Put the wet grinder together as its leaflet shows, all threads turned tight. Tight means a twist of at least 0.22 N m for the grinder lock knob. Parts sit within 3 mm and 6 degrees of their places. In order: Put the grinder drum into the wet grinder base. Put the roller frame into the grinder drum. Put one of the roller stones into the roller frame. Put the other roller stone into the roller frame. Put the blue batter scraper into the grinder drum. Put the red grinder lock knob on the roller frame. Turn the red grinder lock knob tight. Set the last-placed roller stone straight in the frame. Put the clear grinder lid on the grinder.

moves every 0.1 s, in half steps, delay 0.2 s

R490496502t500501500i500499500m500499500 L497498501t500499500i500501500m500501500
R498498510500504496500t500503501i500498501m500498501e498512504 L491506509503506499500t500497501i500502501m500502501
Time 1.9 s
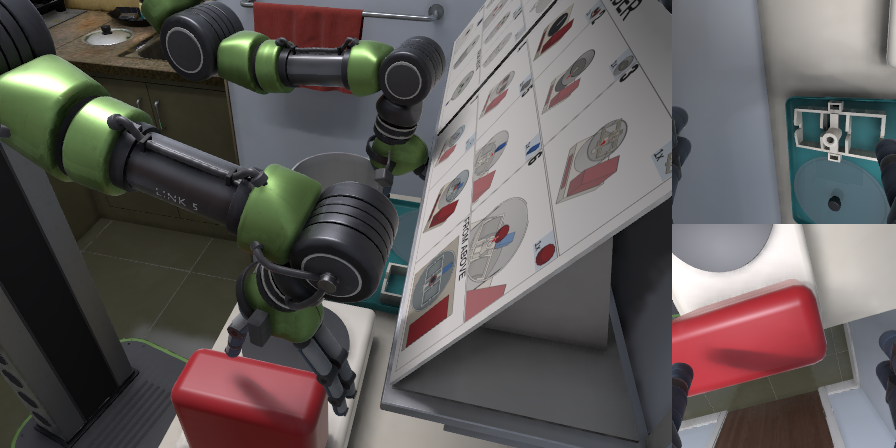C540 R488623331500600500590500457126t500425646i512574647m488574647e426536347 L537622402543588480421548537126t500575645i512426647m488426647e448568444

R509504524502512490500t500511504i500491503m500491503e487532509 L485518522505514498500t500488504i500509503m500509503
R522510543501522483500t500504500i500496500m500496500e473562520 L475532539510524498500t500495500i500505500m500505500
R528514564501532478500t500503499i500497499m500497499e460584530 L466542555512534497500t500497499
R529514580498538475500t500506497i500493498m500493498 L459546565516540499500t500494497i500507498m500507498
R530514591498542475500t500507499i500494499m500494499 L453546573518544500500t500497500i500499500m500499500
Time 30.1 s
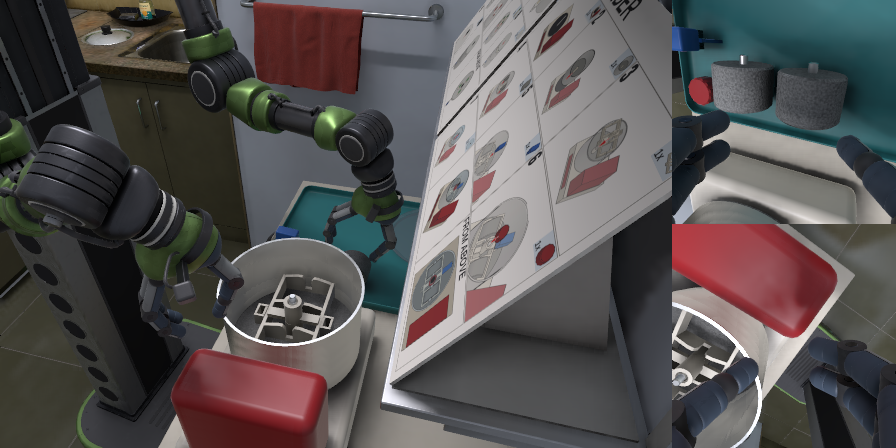C540 R459620349500600500409500459035t500473645i512525646m488525646e385603392 L511663429465593508590536475075t500547645i512454647m488454647e445599480

hold
hold
hold
hold
R489498490 L498514499
R478498481 L499530497
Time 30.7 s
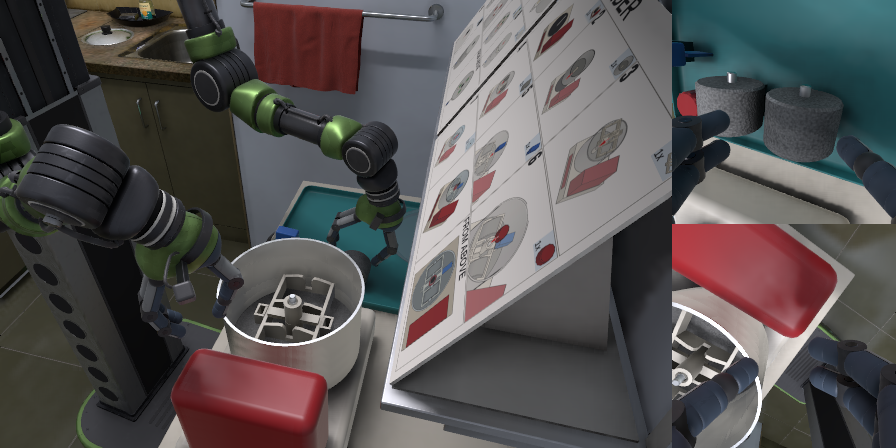C540 R459620349500600500409500459035t500473645i512525646m488525646e385603392 L512667431464593509590537477075t500547645i512454647m488454647e446599480

R468498470 L498542499
R463498465 L498544499
R461500464 L497542501
R461500464 L497536501t500496500i500504500m500504500
R461500464 L499526502t500488500i500512500m500512500
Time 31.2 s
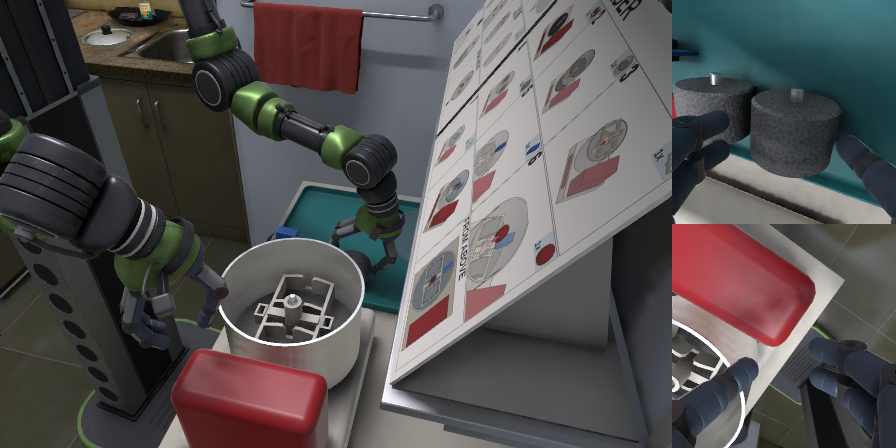C540 R454620343500600500409500459035t500473645i512525646m488525646e385603392 L512674431464593509590538477075t500547645i512454647m488454647e447599479

R463498465 L499516502t500488500i500512500m500512500
R461498464 Lt500498500i500501500m500501500
R463498465 Lt500488498i500509499m500509499
R466498469 Lt500475494i500519497m500520497
R472498474 Lt500469491i500525495m500526495
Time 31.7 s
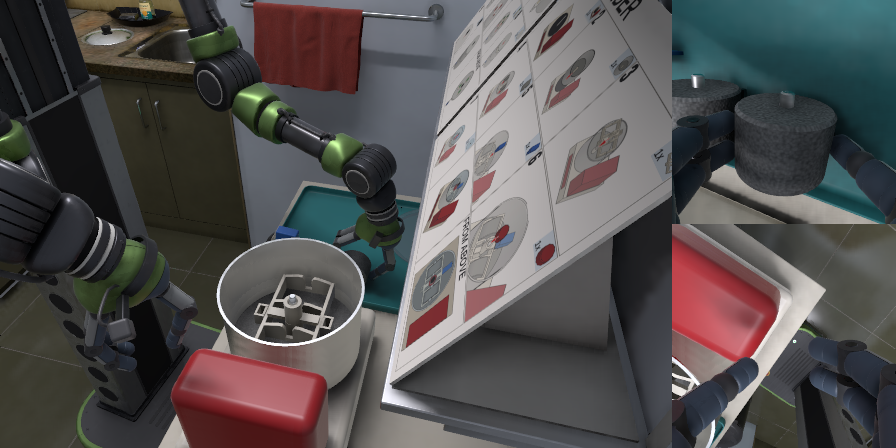C540 R446620336500600500409500459035t500473645i512525646m488525646e385603391 L512677430464593509590537476064t500540645i512459647m488459647e448598478

R482498483 Li500525495
L496496503t500468491i500530494m500530494
R495498497 L496474503
L495444502500502500500
L495406496499502497500
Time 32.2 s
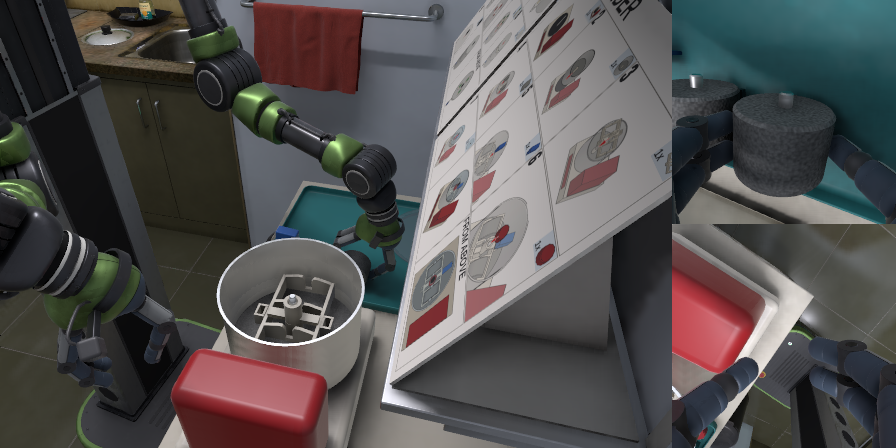C540 R443620332500600500409500459035t500473645i512525646m488525646e386603390 L512677431464593509590537477061t500538645i512460647m488460647e448598479

L492376489500502496500
L486362482501500494500
L481358475502500492500
L476362467500500491500
L474364457499498493500
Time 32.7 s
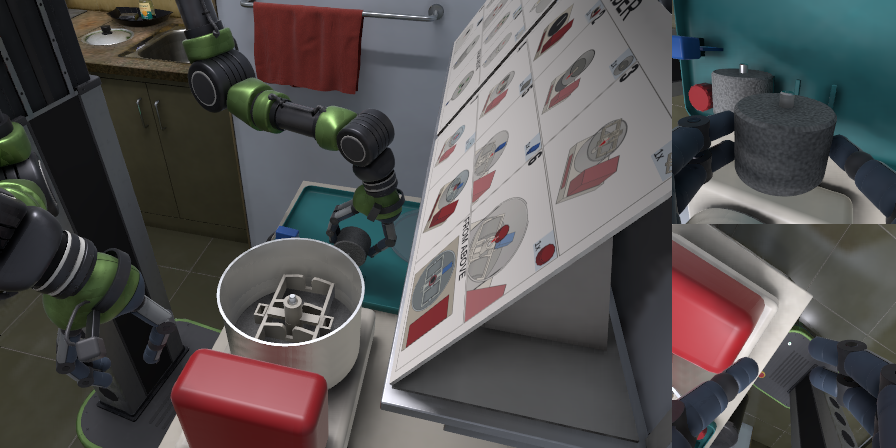C540 R443620332500600500409500459035t500473645i512525646m488525646e386603390 L510655428467594510591534476061t500538645i512460647m488460647e444600480

L471370444497498492500
L468376436495498491500
L463388423493498492500
L461398413491496491500
L458414401491496491500
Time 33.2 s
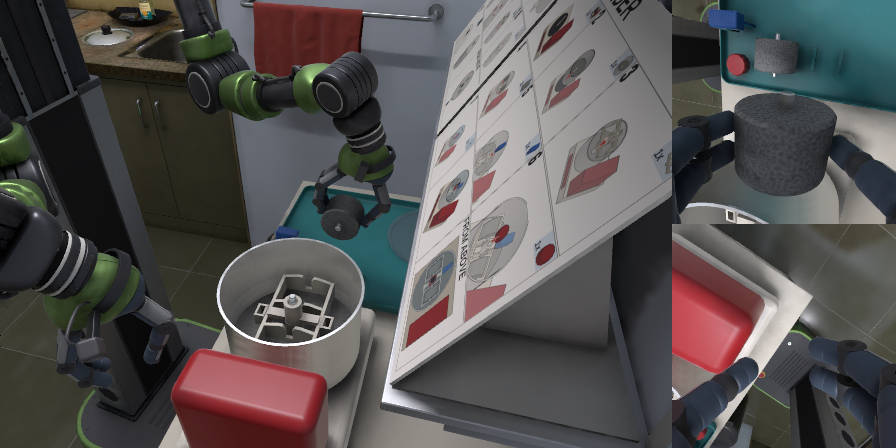C540 R443620332500600500409500459035t500473645i512525646m488525646e386603390 L505629416474596507593527476061t500538645i512460647m488460647e445598475

L457430389490496489500
L452452381491496487500
L449472377491496487500
L446492375492496485500
L445510377494496484500
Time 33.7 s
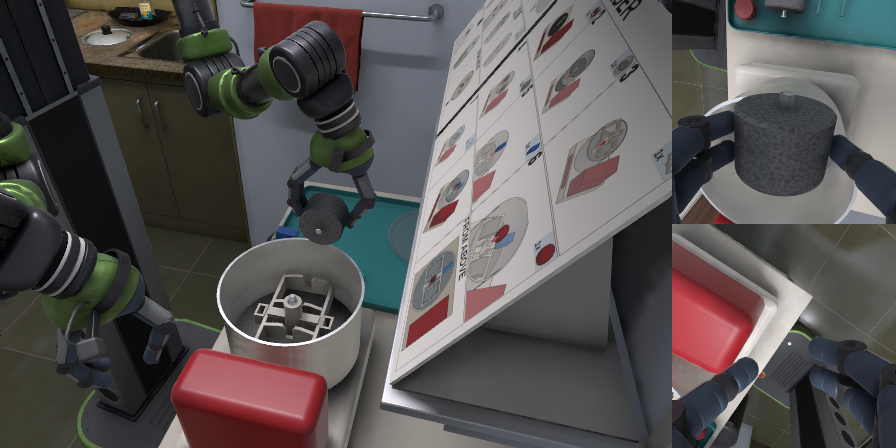C540 R443620332500600500409500459035t500473645i512525646m488525646e386603390 L496617393482598500596518477061t500538645i512460647m488460647e445594463

L443530381498498481500
L444548388500498480500
L451568406502500481500
L459582428501502483500
L470580455501504487500
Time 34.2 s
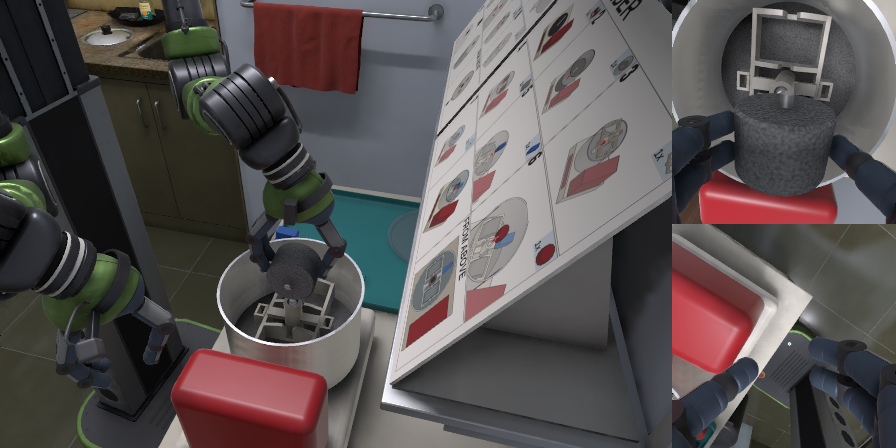C540 R443620331500600500409500459035t500473645i512525646m488525646e386603390 L486624369494600499598506479061t500538645i512460647m488460647e441590451

L482568476500504491500
L493542492
hold
hold
hold
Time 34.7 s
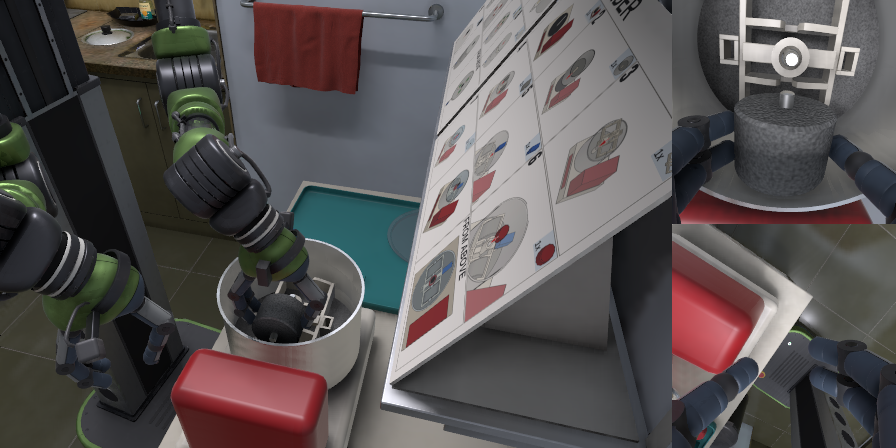C540 R443620332500600500409500459035t500473645i512525646m488525646e386603390 L482637363500600500597500477061t500538645i512460647m488460647e438589449

hold
hold
L498516504
L497536505
L497548505
L498544504
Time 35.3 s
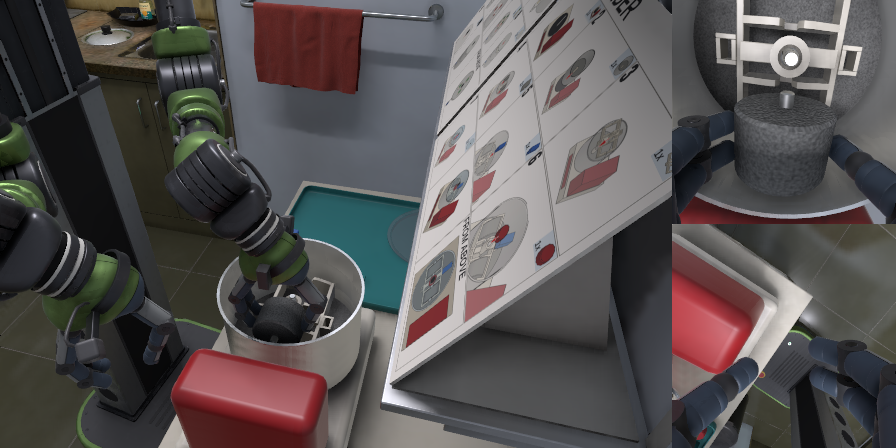C540 R443620332500600500409500459035t500473645i512525646m488525646e386603390 L482640363500600500597500477061t500538645i512460647m488460647e438589449

L498538504
L498530504
L498518504498500499500
L498508504
hold
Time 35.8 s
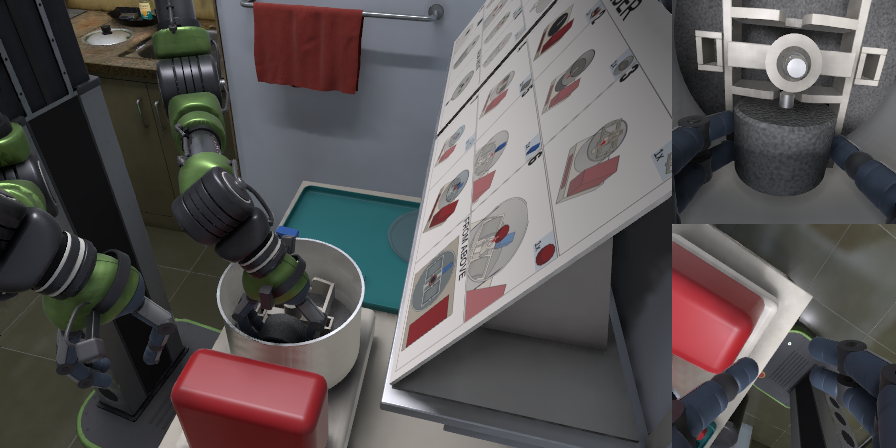C540 R443620332500600500409500459035t500473645i512525646m488525646e386603390 L482648363500600500597500477061t500538645i512460647m488460647e438589449

hold
hold
L499500502t500475494i500522496m500522496
Lt500491499i500507499m500508499
Lt500501500i500499500m500499500
Lt500502500i500498500m500498500
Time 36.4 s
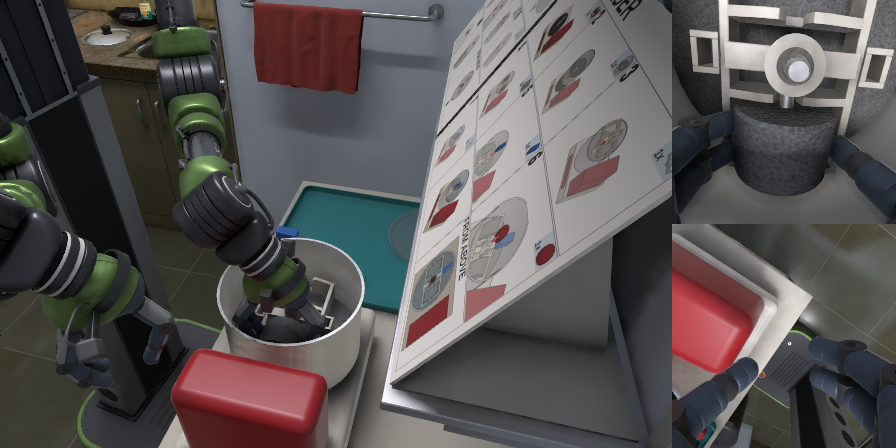C540 R443620332500600500409500459035t500473645i512525646m488525646e386603390 L482649363500600500597500477062t500539645i512460647m488460647e438590450

hold
L498496504t500505500
L498476504i500498500m500498500
L498450504t500504501i500498500m500498500
L499432511
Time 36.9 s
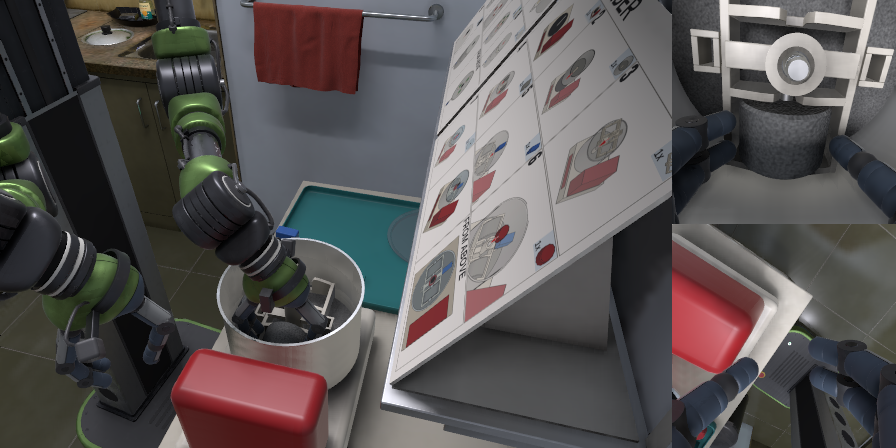C540 R443620332500600500409500459035t500473645i512525646m488525646e386603390 L482648363500600500597500477067t500542645i512458647m488458647e438590449

R498498504 L500428524
L503436554500502500500i500499500m500499500
L509444584i500499500m500499500
L514448608500504500500
L518450623t500501500i500499500m500499500
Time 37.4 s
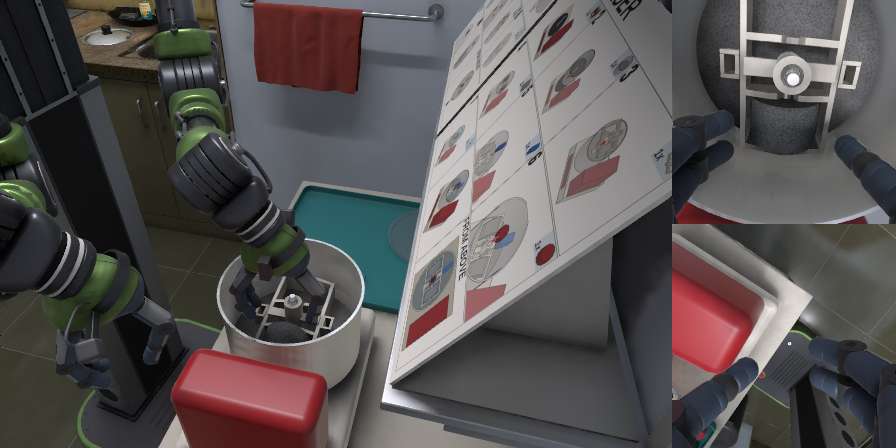C540 R443620332500600500409500459035t500473645i512525646m488525646e386603390 L483635369500600499597499476071t500545646i512457647m488457647e437593455

L519456630503502499500
L519466635i500499500m500499500
L521484635i500499500m500499500
L521504634503502499500t500501500
L520532628504500500500i500499500m500499500
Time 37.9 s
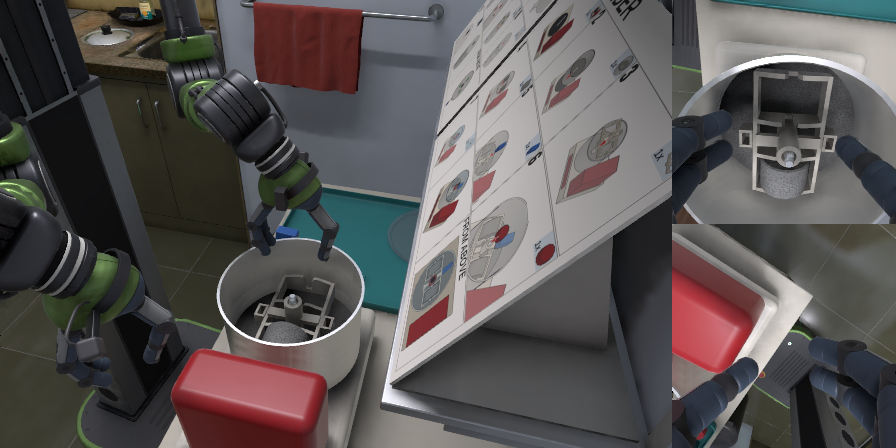C540 R443620332500600500409500459035t500473645i512525646m488525646e386603390 L487628395501600500597499475073t500546646i512456647m488456647e434600473

L518556619i500499500m500499500
L514580608
L510596597i500499500m500499500
L505606588500500500500
L503610583
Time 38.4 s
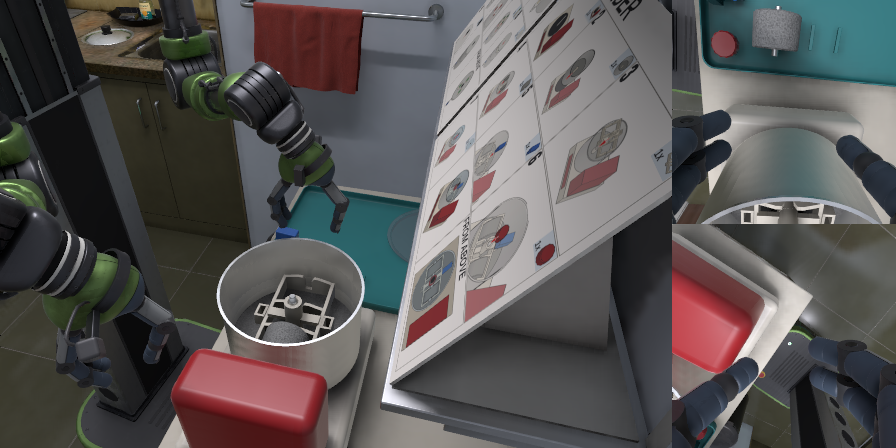C540 R443620332500600500409500459035t500473645i512525646m488525646e386603390 L491639418501600501597500475074t500546646i512455647m488455647e426603492

L501610578497500501500
L500606571
L498590556497502501500
L497568540
L497542525498502499500
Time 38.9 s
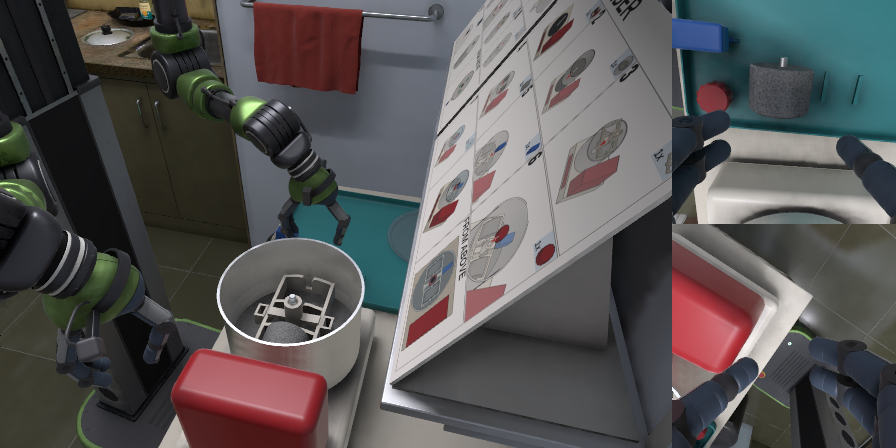C540 R443620332500600500409500459035t500473645i512525646m488525646e386603390 L491661433500600500597501475074t500546646i512455647m488455647e418603503

hold
hold
hold
hold
L500514500
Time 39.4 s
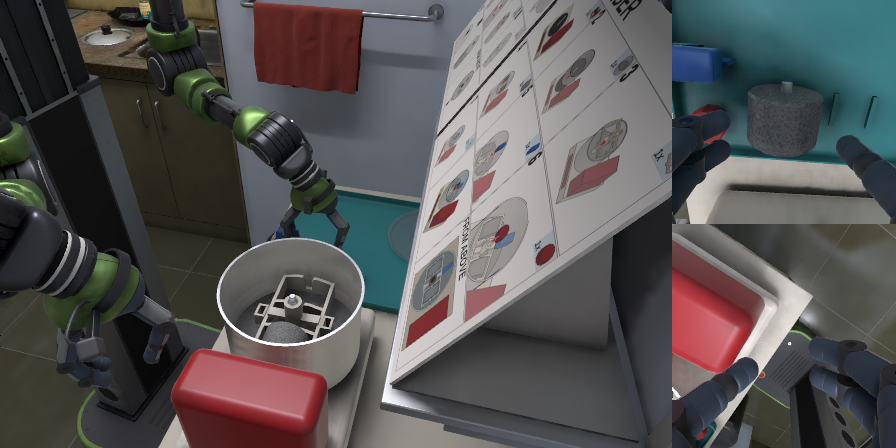C540 R443620332500600500409500459035t500473645i512525646m488525646e386603390 L491666436500600500597500474074t500546646i512455647m488455647e416603504

L500528500
L500540500
L498544499
L497544501
L497538501t500496500i500504500m500504500
L499526502t500488500i500512500m500512500
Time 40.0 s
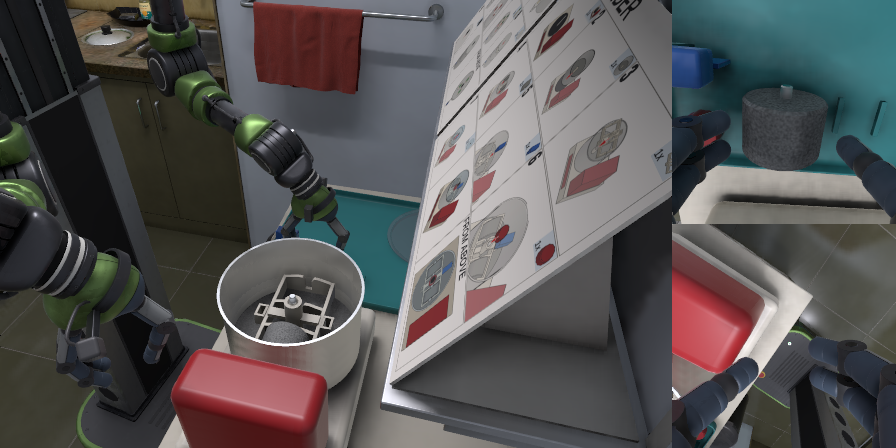C540 R443620332500600500409500459035t500473645i512525646m488525646e386603390 L491673436500600500597500474074t500546646i512455647m488455647e417603503

L499514502i500512500
L500506500t500497500i500502500m500502500
Lt500486497i500511498m500511498
L499504502t500474493i500521496m500520496
Lt500468491i500526495m500526495
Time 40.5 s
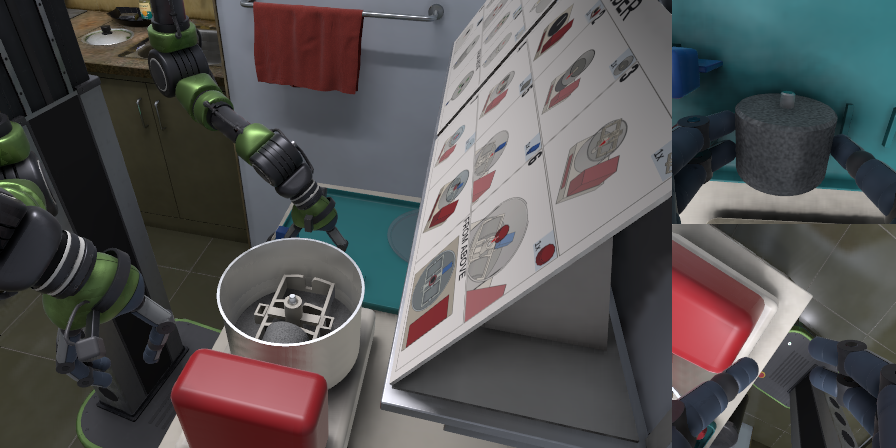C540 R442620332500600500409500459035t500473645i512525646m488525646e386603390 L491677436500600500597500474064t500541646i512459647m488459647e417603503

hold
L498498504t500468490i500529494m500529494
L498474504
L498444499
L501406487501500498500
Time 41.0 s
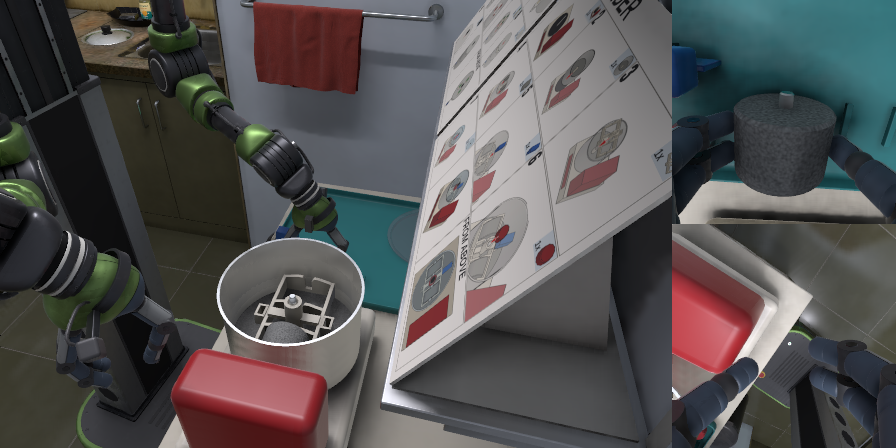C540 R443620332500600500409500459035t500473645i512525646m488525646e386603390 L491677436500600500597500474061t500538645i512460646m488460646e417603503

L501380474
L503362461
L501358454502500501500
L500360449
L496362447
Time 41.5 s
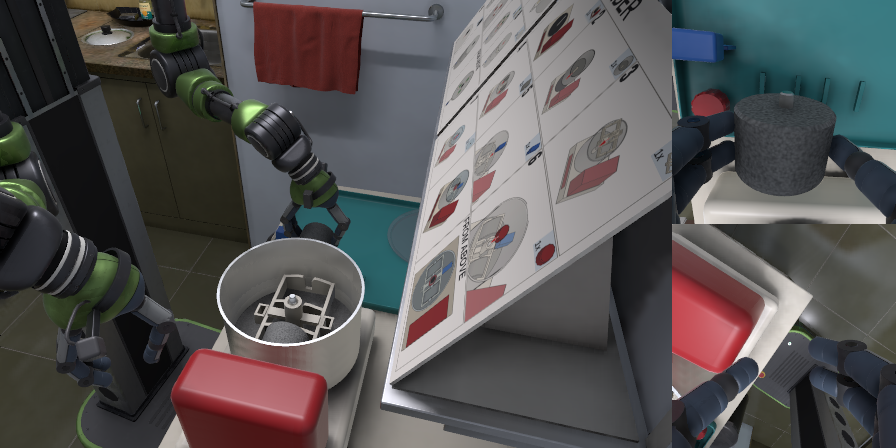C540 R443620332500600500409500459035t500473645i512525646m488525646e386603390 L492652430500600501597500474061t500538645i512460646m488460646e419603501

L490366440
L488370435497500501500
L485380423497498501500
L485392409
L486418398
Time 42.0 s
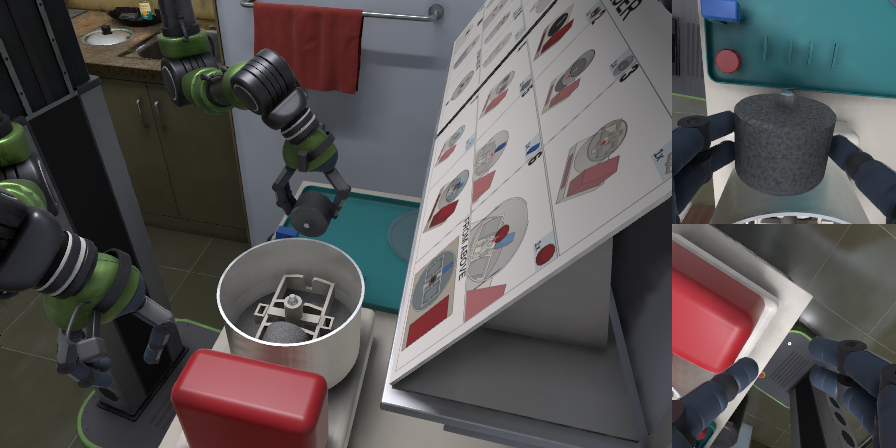C540 R443620332500600500409500459035t500473645i512525646m488525646e386603390 L491628418500600500597500474061t500538645i512460646m488460646e428603489

L488448393
L491488396
L495524407498498499500
L496564428
L498588448498496499500
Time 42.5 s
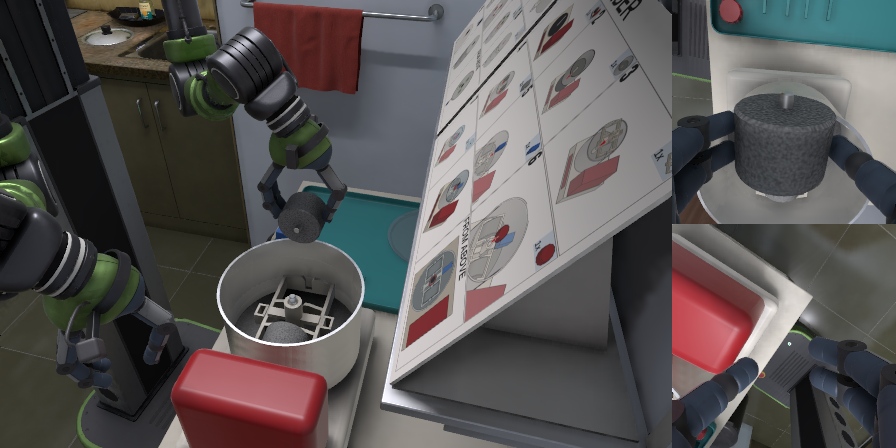C540 R443620331500600500409500459035t500473645i512525646m488525646e386603390 L489620397500600500597500475061t500538645i512460646m488460646e436599472

L499590469
L498574486
L499548497
hold
hold
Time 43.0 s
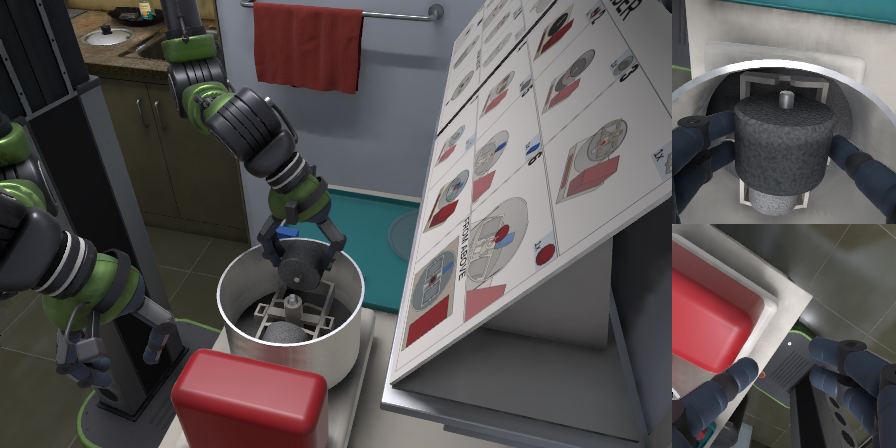C540 R443620332500600500409500459035t500473645i512525646m488525646e386603390 L489636389500600500597500477061t500538645i512460646m488460646e435599470

hold
hold
L496516503
L496536503500498500500
L496546503
L498544504
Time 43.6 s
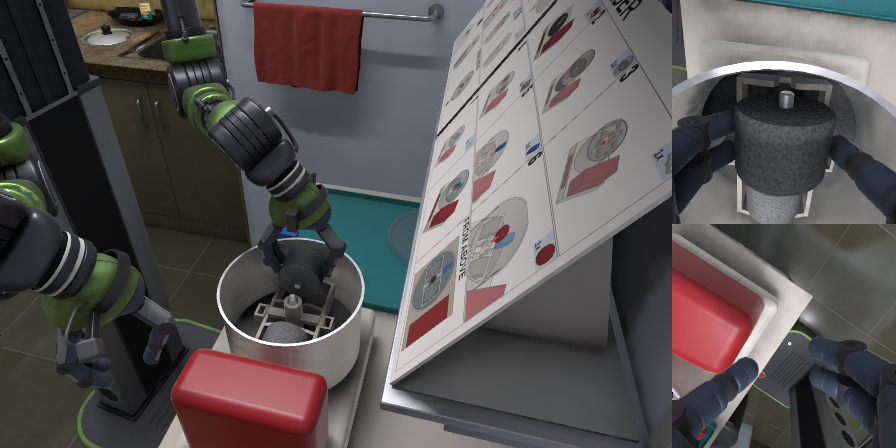C540 R443620332500600500409500459035t500473645i512525646m488525646e386603390 L489639389500600500597500477061t500538645i512460646m488460646e435599471

L498538504
L498532504
L498520504
hold
hold
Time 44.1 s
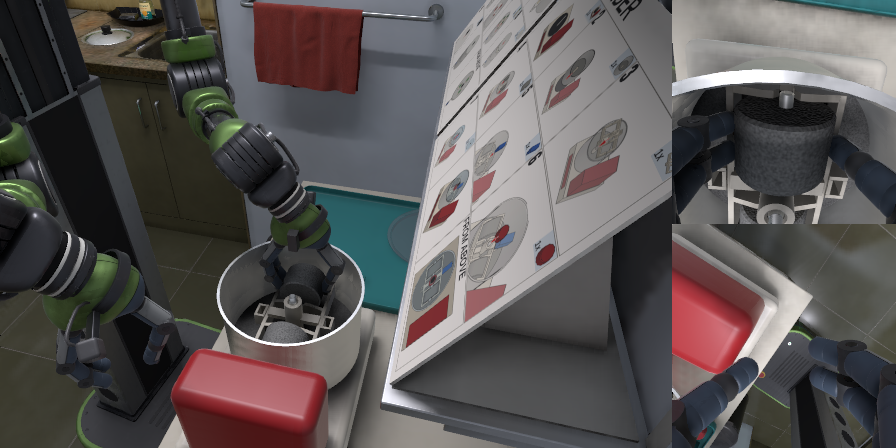C540 R443620332500600500409500459035t500473645i512525646m488525646e386603390 L489648389500600500597500478061t500538645i512460646m488460646e435599471

hold
L499496502
hold
L499500502t500483497i500515498m500515498
L501500503t500499500i500501500m500501500
L501500503t500501500i500499500m500499500
Lt500503500i500497500m500497500
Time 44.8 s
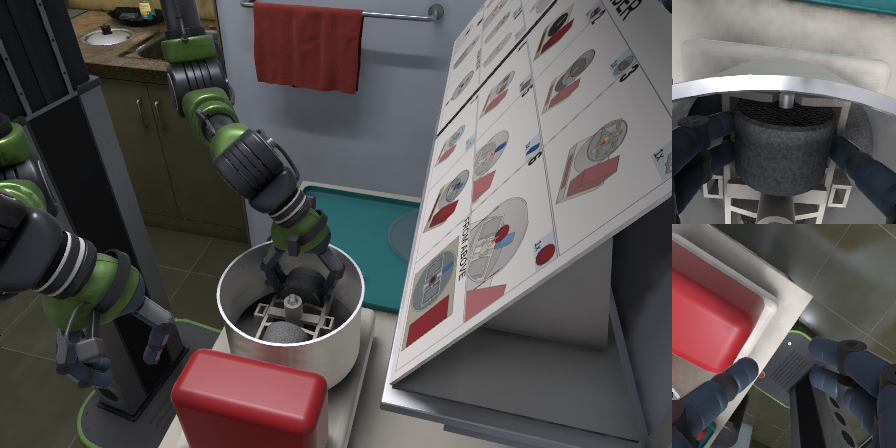C540 R443620332500600500409500459035t500473645i512525646m488525646e386603390 L489649389500600500597500478062t500539645i512460647m488460647e435599472

Lt500506500i500497500m500497500
hold
L498486504t500504501i500498500m500498500
L498460504
L498436504500496500500
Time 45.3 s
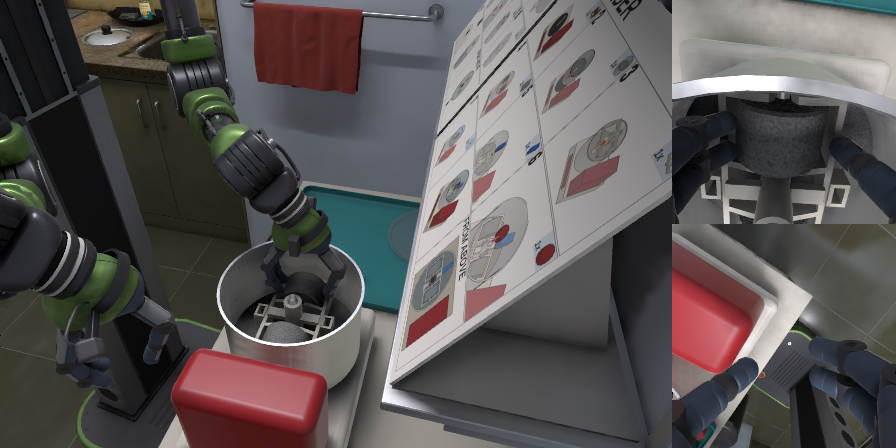C540 R443620332500600500409500459035t500473645i512525646m488525646e386603390 L489649389500600500597500478066t500542645i512459646m488459646e435599471

L498420504498490499500
L496420509496480500500t500497500i500502500m500502500
L493424519492468498500t500492500i500506500m500506500
L490434531487460499500t500498500i500502500m500502500
L486446544485456495500t500491499i500508500m500508500
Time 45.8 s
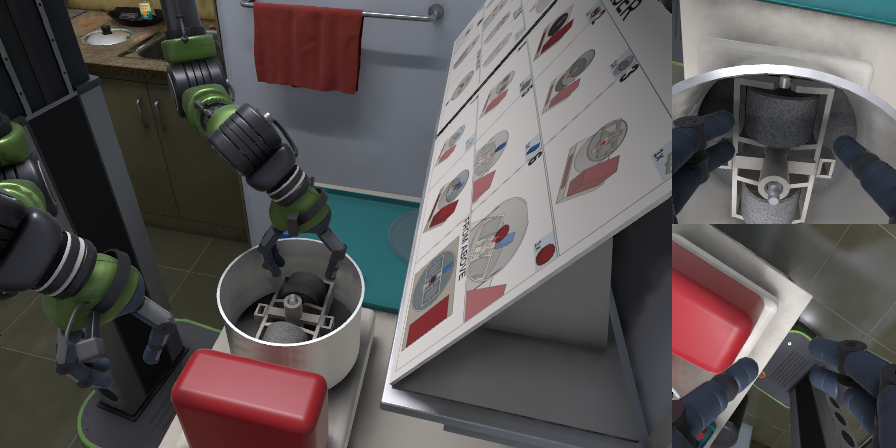C540 R443620332500600500409500459035t500473645i512525646m488525646e386603390 L489636390500600498599499484067t500543646i512458646m488458646e435599470

L482458558481456493500t500499500i500502500m500502500
L479470569480456491500t500495500i500503500m500503500
L477482578481456489500t500500501
L476496584481456489500
L476510588481456489500t500498500i500501500m500501500
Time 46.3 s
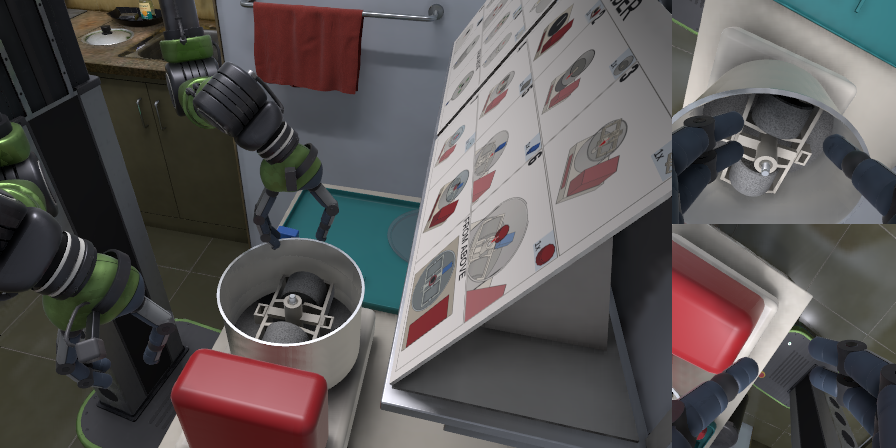C540 R443620332500600500409500459035t500473645i512525646m488525646e386603390 L486627400507599487599495515054t500536645i512464647m488464647e430602480

L477524593481456489500t500494499i500505500m500505500
L476536595481456489500t500498499i500501500m500501500
L478546595483456490500t500492498i500507499m500507499
L478552594483456490500t500499500i500503500m500503500
L478560589483456490500t500496500i500504500m500504500
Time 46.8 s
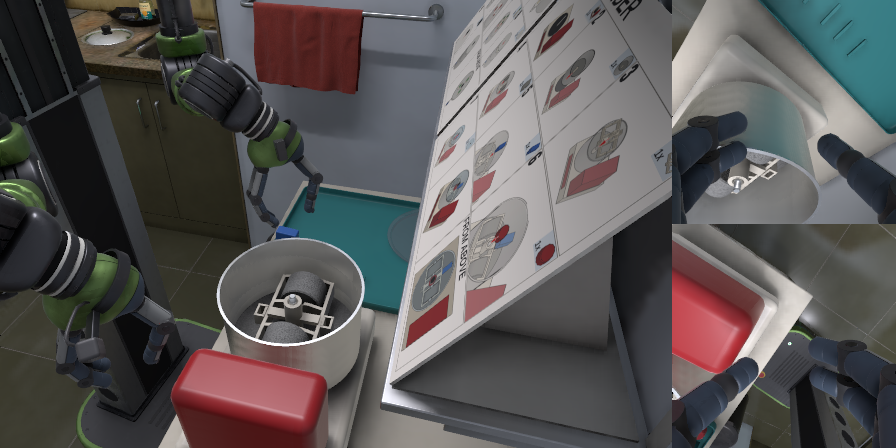C540 R443620332500600500409500459035t500473645i512525646m488525646e386603390 L481630417520595478589492546048t500532645i512467647m488467647e422603500

L479564587483456490500t500490498i500508499m500508499
L481568584483456490500t500498500i500502500m500502500
L482570582483456490500t500493499i500507499m500507499
L482570577483456490500t500503502i500500501m500500501
L482570571482456487500
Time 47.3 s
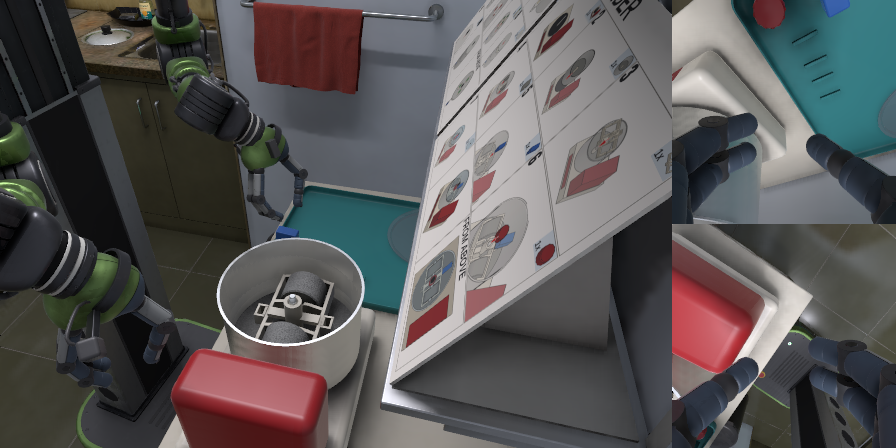C540 R443620332500600500409500459035t500473645i512525646m488525646e386603390 L478643435534590475570494572033t500524644i512474646m488474646e415600518

L483570565482456487500t500504501
L484568559483456485500
L486566549485458484500
L489560539489462486500
L493548523493468488500
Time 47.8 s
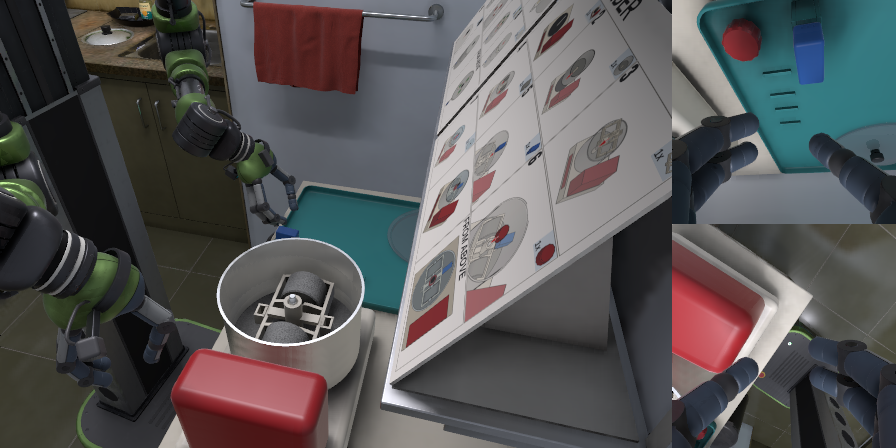C540 R443620332500600500409500459035t500473645i512525646m488525646e386603390 L475657448550583477544499590035t500527645i512474647m488474647e414598527

L496532514496478494500
L497516505497488496500
hold
hold
hold
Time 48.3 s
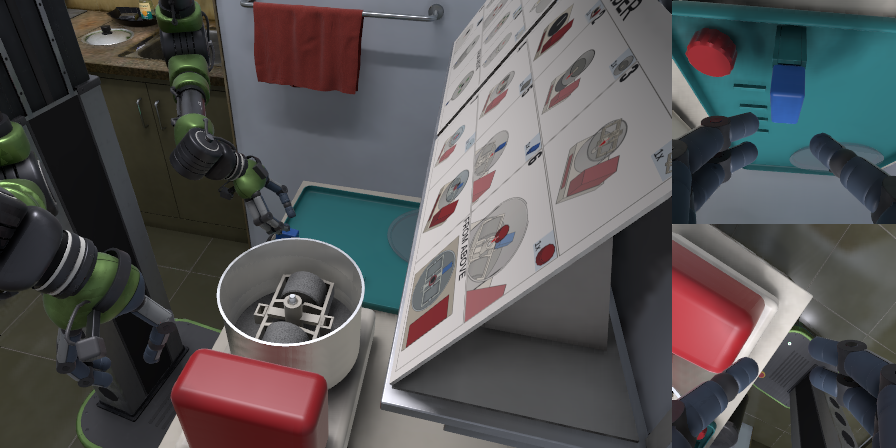C540 R443620332500600500409500459035t500473645i512525646m488525646e386603390 L474665452559579483527500596036t500527645i512474647m488474647e416598526

hold
L500520500502498501500
L500538500
L500550500
L499546502501498498500t500496500i500505500m500505500
L499532502t500488500i500512500m500512500
